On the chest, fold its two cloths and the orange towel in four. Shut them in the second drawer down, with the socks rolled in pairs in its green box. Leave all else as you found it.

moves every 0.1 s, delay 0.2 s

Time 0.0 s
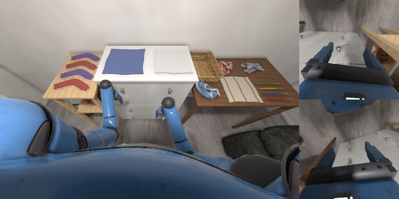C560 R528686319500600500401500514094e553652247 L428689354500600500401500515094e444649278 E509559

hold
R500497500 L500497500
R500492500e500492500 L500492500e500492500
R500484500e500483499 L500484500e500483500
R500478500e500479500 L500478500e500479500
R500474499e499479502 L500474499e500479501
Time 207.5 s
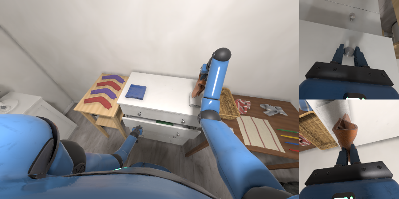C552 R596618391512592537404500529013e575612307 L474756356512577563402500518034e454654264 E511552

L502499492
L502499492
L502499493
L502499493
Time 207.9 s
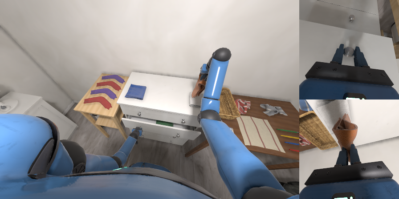C552 R596618391512592537404500529013e575612307 L474756353512577563402500518034e453655261 E511552

L502499492
L502499491
L502499492
L502499492
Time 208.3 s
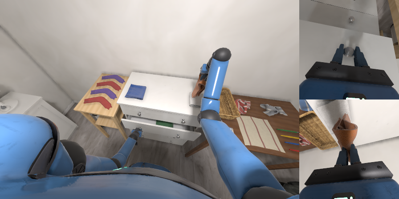C552 R596618391512592537404500529013e575612307 L474756351512577563402500518034e452655258 E511552

L502499492
L502499492
L502499493
L502499492
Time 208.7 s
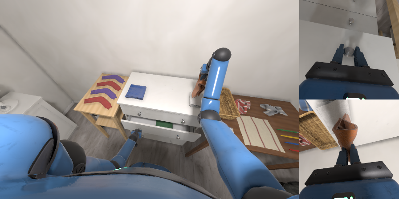C552 R596617391512592537404500529013e575612307 L473756348512577563402500518034e452655256 E511552

L502499492
L502499492
L502499492
L502500492
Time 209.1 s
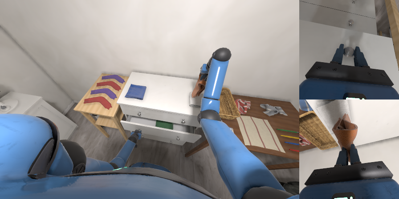C552 R596617391512592537404500529013e575612307 L473756346512577563402500518034e451655253 E511552

L502499492
L501499492
L502499492500501500500
L502499492
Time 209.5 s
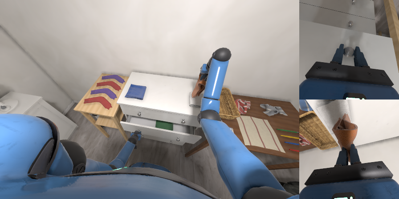C552 R596617391512592537404500529013e575612308 L472756344512577563402500518034e450655251 E511552

L502499492
L502499492
L502500492
L502500492
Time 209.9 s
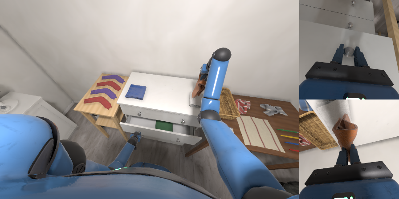C552 R596617391512592537404500529013e575612307 L472756341512577563402500518034e450655249 E511552

L502499492
L502500492
L502500492
L501499491
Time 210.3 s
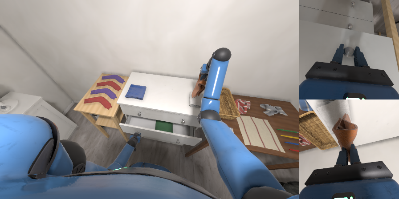C552 R596617391512592537404500529013e575612308 L471756339511577563402499519034e449655247 E511552

L501499491
L502499492
L502500493
L502500492
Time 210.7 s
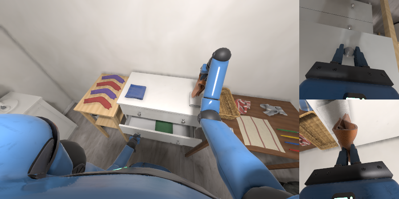C552 R596618391512592537404500529013e575612307 L470756336512577563402499519034e448654244 E511552

L502500491
L501500491
L501499492
L502500492
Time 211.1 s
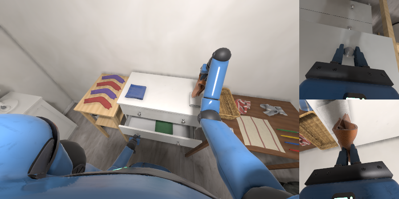C552 R596617391512592537404500529013e575612307 L470756334511577563402499519034e448654242 E511552

L502500492
L501500492
L501500491
L501500491
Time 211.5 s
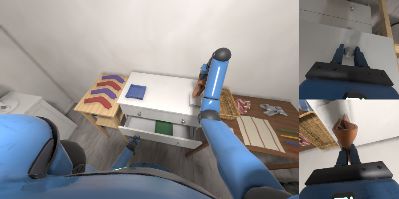C552 R596617391512592537404500529013e575612308 L470756332511577563402499519034e447654240 E511552

L501500491
L502500492
L502500492
L501500492
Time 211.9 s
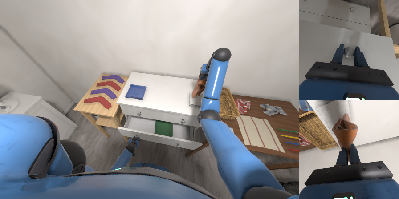C552 R596618391512592537404500529013e575612308 L469756329511576563402499519034e446653238 E511552

L501500491
L501500491
L501500492
L502500492
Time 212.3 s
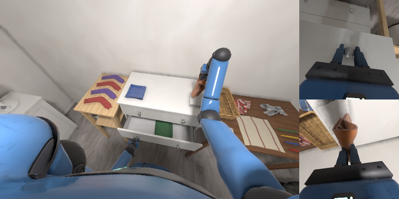C552 R596618391512592537404500529013e574612308 L468756327512576563402499519034e445653236 E511552

L501500492
L501499491
L501499491
L501499492
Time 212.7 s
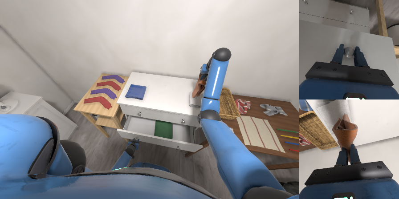C552 R596618391512592537404500529013e575612308 L468756324511576563402499519034e445653234 E511552

L502499494
hold
hold
hold
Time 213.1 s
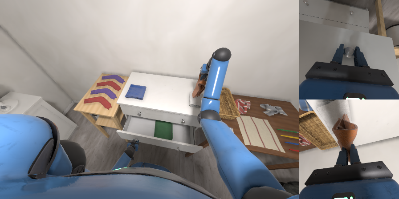C552 R596617391512592537404500529013e575612308 L468756322512577563402499519034e444652233 E511552

hold
hold
hold
hold
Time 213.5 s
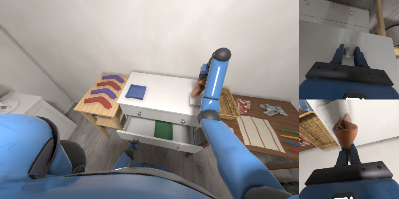C552 R596617391512592537404500529013e575612308 L468756322512577563402499519034e444652233 E511552

hold
hold
hold
hold
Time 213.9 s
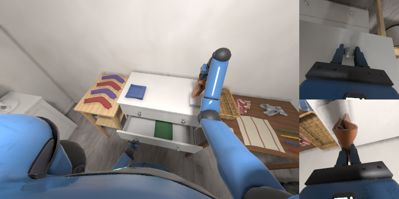C552 R596617391512592537404500529013e575612308 L468756322512577563402499519034e444652233 E511552

hold
hold
L502499497
L502499495
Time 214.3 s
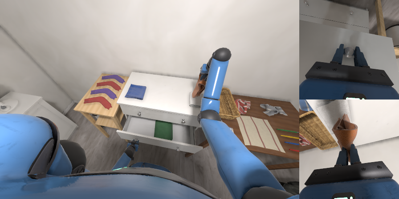C552 R596617391512592537404500529013e575612308 L468756322512577563402499519034e444652233 E511552

L502499493
L501499492
L502499492
L502499492
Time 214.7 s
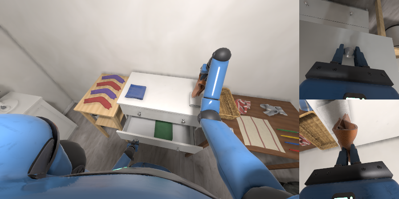C552 R596618391512592537404500529013e575612307 L468756321512577563402499519034e444652232 E511552

L501499501500500500500
L502499503
hold
L502499502
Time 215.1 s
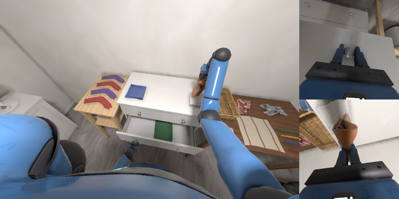C552 R596617391512592537404500529013e575612308 L467756320511577563402499519034e443652232 E511552

hold
hold
hold
hold
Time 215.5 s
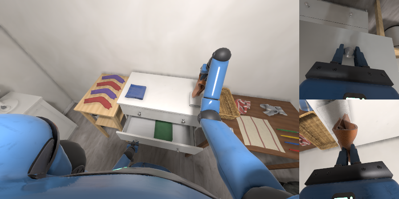C552 R596617391512592537404500529013e575612308 L467756319511577563402499519034e443652231 E511552

hold
hold
hold
hold
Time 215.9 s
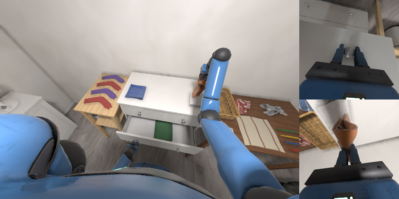C552 R596617391512592537404500529013e575612308 L467756319511577563402499519034e443652231 E511552

hold
hold
hold
hold
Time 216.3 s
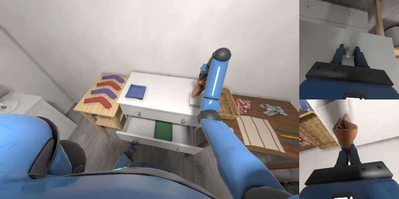C552 R596617391512592537404500529013e575612308 L467756319511577563402499519034e443652231 E511552

hold
hold
hold
hold
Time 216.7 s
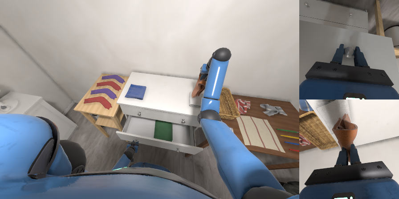C552 R596617391512592537404500529013e575612308 L467756319511577563402499519034e443652231 E511552

hold
hold
hold
hold
hold
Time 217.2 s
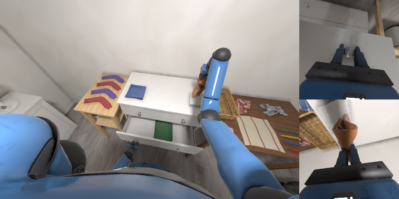C552 R596617391512592537404500529013e575612308 L467756319511577563402499519034e443652231 E511552

L503499501
L503499498500501499500
L502499496
L502499494
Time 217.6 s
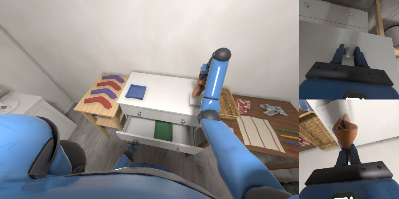C552 R596617391512592537404500529013e575612308 L467756319511577563402499519034e443652231 E511552

L502499491
L502499490
L502500491
L502500492
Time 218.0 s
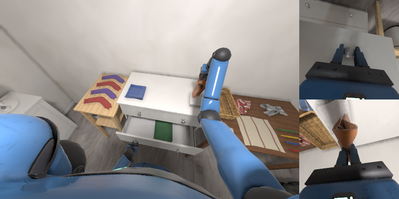C552 R596618391512592537404500529013e575612307 L467756317511577563402499519034e443651230 E511552

L502500492
L502500492
L502500492
L502500492
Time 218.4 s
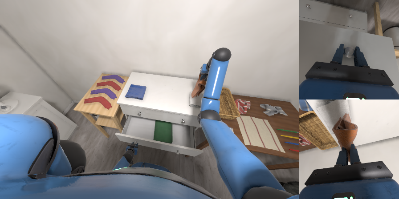C552 R596617391512592537404500529013e575612308 L466756314512577563402499519034e441651228 E511552

L502500492
L502500492
L502500492
L502500492
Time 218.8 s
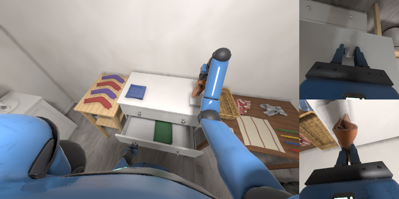C552 R596617391512592537404500529013e575612308 L466756313512577563402499519034e441650227 E511552

L502500492500501499500
L502500491
L502500491
L503499492
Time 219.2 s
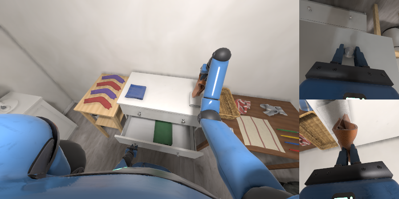C552 R596618391512592537404500529013e575612308 L465756310512577563402499519034e439650225 E511552

L503500492
L503499492
L503499492
L503499492
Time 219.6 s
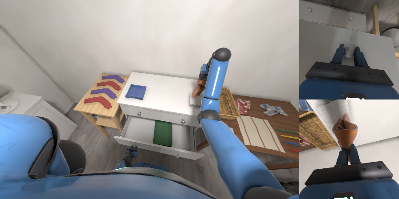C552 R596617391512592537404500529013e575612308 L465756307512577563402499519034e437649224 E511552

L503499492
L503499492
L503500492
L503500492
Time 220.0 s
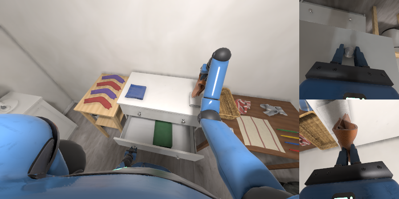C552 R596617391512592537404500529013e575612308 L465756305512577563402499519034e436648223 E511552

L504500494
L504500496
hold
hold
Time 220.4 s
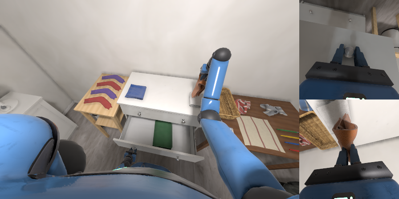C552 R596617391512592537404500529013e575612308 L464756303511576563402499519034e434648223 E511552

hold
L501499500500500500500
hold
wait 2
R496500496502499500500 L501499500500500500516
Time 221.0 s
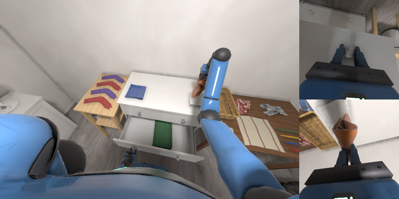C552 R596617391512592537404500529013e575612308 L464756303511576563402499519034e434648223 E511552

R492501491504499500500 L501499500500500500524
R488503486506498499500
R483503483508498498500 L501499499
R481503482508498498500 L501496495500500499500
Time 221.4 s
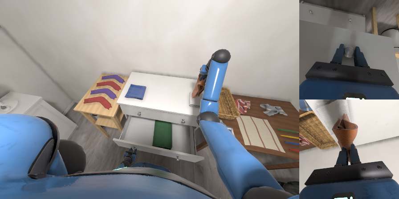C552 R593618388512591541404500529013e572618304 L464756303512576563402499519038e433648223 E511552

R481503482508498499500 L501491492499501499500
R482503482507498499500 L500487492497501500500
R484503483505497499500 L498484493495500501500
R486503485504497499500 L498480494493499501500
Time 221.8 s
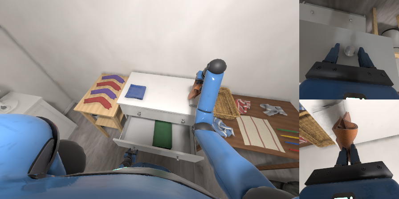C552 R586619381514585551404499527013e568627297 L464754301513577563402500519058e431646221 E511552

R487502486504498500500 L498477495492500501500
R488502487503498500500 L499475495491501501500
R486503485503497499500 L500469496492501501500
R483503483504497499500 L500463499493501501500
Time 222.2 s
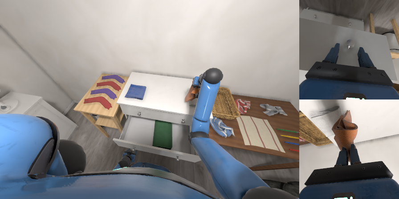C552 R579621373513580558403499524013e564635289 L463744298511584553402501519058e431642211 E511552

R482502481505497499500 L499459503494500501500
R482503480505497499500 L499458505494500501500
R482504480505497499500 L500461507496500501500
R481504481503497500500 L501464510498500501500
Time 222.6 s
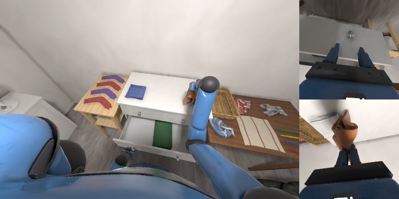C552 R572622366513576564402500520013e560642279 L463727298510589544402502520058e434638204 E511552

R480504480502497500500 L501467517
R480504479502497500500 L503469525501500500500
R480505479502497500500 L505471531502500499500
R480505479502497500500 L506472535503499499500
